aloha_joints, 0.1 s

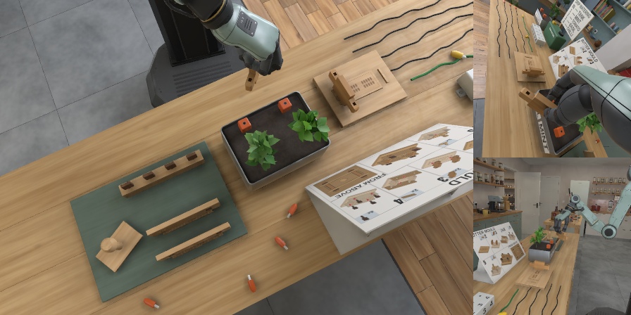R joints 0 10 123 32 -108 -43, 510 115 232, 1 -1 -100, 50 86 -1, 11, tips 20 42 148, 28 73 148, 5 72 146, -13 48 80. Torso joints 762. Camera 916 -11 904, -28 4 -96, 26 96 -4
[-0.004, 0.167, 2.140, 0.566, -1.884, -0.747, 0.10, 0.020, 0.042, 0.148, 0.028, 0.073, 0.148, 0.005, 0.072, 0.146, -0.013, 0.048, 0.080, 0.762]

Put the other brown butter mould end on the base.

[-0.126, 0.188, 2.097, 0.572, -1.870, -0.749, 0.00, 0.019, 0.052, 0.145, 0.028, 0.069, 0.147, 0.005, 0.067, 0.144, -0.014, 0.048, 0.079, 0.762]
